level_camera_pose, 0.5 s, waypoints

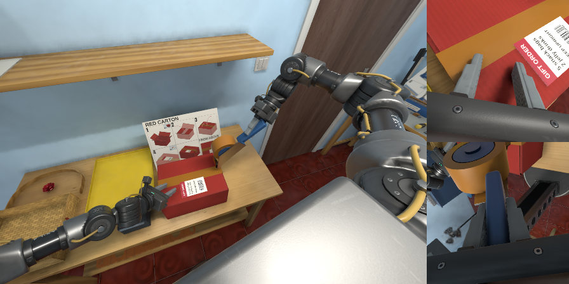R 147 457 462, -54 72 -43, 68 68 28, 22. L -197 670 327, 38 61 69, 88 0 -48, 40. Base. Head -28 48. Camera 829, 0 74 67, 100 0 0
R537614365446572457568568528022 L451667332538561569588500452040 B500500500 E500500

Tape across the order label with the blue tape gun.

R537627369441561447562576519000 L451670331538562569588500452040
